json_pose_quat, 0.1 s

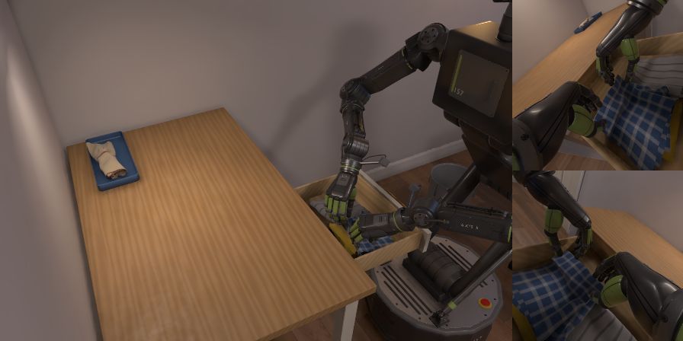R 461 -43 747, 4 24 -97, 88 44 15, 25, tips 15 27 124, 21 67 125, 4 67 125, -12 66 121, -27 68 109. L 460 56 745, 0 -24 -97, -77 61 -15, 25, tips 15 -27 125, 21 -67 126, 4 -67 126, -12 -65 121, -28 -67 109. Base. Camera 1093 729 1672, -32 -73 -60, -91 42 -4
{"right": {"position": [0.461, -0.043, 0.747], "rotation": [0.044, -0.515, -0.849, -0.115], "gripper": 0.025, "thumb": [0.015, 0.027, 0.124], "index": [0.021, 0.067, 0.125], "middle": [0.004, 0.067, 0.125], "ring": [-0.012, 0.066, 0.121], "little": [-0.027, 0.068, 0.109]}, "left": {"position": [0.460, 0.056, 0.745], "rotation": [0.052, 0.425, -0.897, 0.108], "gripper": 0.025, "thumb": [0.015, -0.027, 0.125], "index": [0.021, -0.067, 0.126], "middle": [0.004, -0.067, 0.126], "ring": [-0.012, -0.065, 0.121], "little": [-0.028, -0.067, 0.109]}, "base": [0.000, 0.000, 0.000]}

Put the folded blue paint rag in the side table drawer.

{"right": {"position": [0.466, -0.043, 0.749], "rotation": [0.034, -0.515, -0.846, -0.135], "gripper": 0.024, "thumb": [0.015, 0.027, 0.125], "index": [0.021, 0.066, 0.125], "middle": [0.004, 0.066, 0.125], "ring": [-0.012, 0.067, 0.121]}, "left": {"position": [0.465, 0.057, 0.747], "rotation": [0.041, 0.427, -0.895, 0.127], "thumb": [0.015, -0.028, 0.124], "index": [0.021, -0.066, 0.125], "ring": [-0.012, -0.067, 0.121], "little": [-0.027, -0.069, 0.109]}}
